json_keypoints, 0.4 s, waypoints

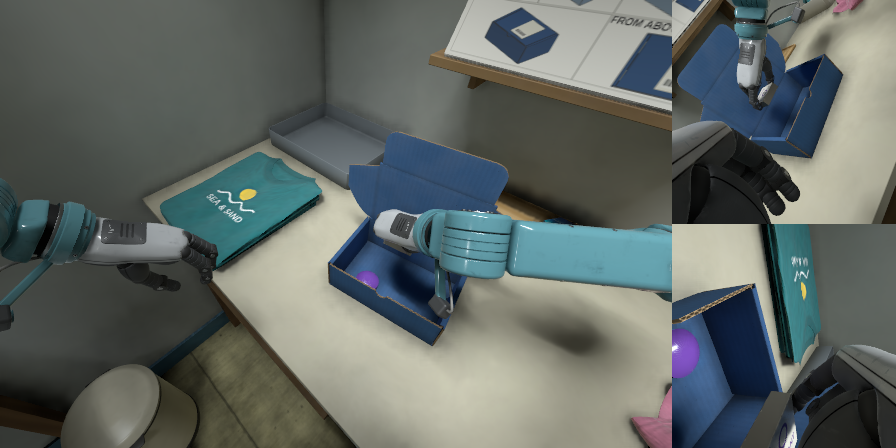R 507 -125 918, 50 -34 -80, 56 83 0, 32, tips 14 15 124, 15 79 125, 6 45 63. L 385 214 969, 13 -6 -99, -36 93 -10, 27, tips 15 -26 124, 21 -68 126, 4 -68 125. Base. Head 0 47. Camera 161 0 1328, 68 0 -73, 0 -100 0
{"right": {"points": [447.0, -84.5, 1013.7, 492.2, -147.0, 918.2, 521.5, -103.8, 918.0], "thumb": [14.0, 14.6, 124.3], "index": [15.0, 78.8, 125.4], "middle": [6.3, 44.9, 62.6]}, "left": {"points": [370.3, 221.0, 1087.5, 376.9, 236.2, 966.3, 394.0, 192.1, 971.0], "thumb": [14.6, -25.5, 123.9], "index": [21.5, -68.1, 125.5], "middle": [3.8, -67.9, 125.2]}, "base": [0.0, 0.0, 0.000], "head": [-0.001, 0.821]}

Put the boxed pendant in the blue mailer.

{"right": {"points": [462.0, -60.0, 935.5, 517.5, -120.2, 845.8, 538.1, -89.8, 845.8], "thumb": [14.2, 32.7, 121.3], "index": [17.6, 58.8, 122.4], "middle": [6.3, 45.0, 62.5]}, "left": {"points": [370.3, 221.2, 1087.6, 376.8, 236.4, 966.4, 394.1, 192.0, 971.2], "thumb": [14.7, -24.7, 124.2], "index": [21.4, -68.0, 125.5], "middle": [3.8, -68.1, 125.2]}, "base": [0.1, 0.2, 0.000]}
